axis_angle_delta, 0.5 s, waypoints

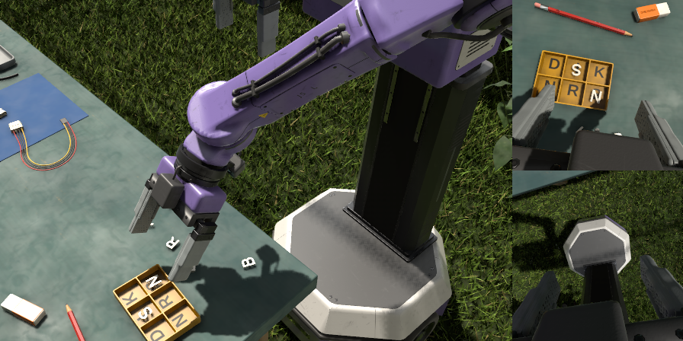R 354 -57 236, 0 0 -100, 0 -100 0, 94. L 632 95 75, 57 -1 -82, -2 -100 0, 94. Camera 822 540 698, -45 -54 -71, -77 64 0

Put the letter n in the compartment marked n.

right position: 0.0 0.0 0.0
left position: 0.6 -0.1 -1.3; rotation: -0.27 0.83 -0.48 0.1; gripper: 5.4
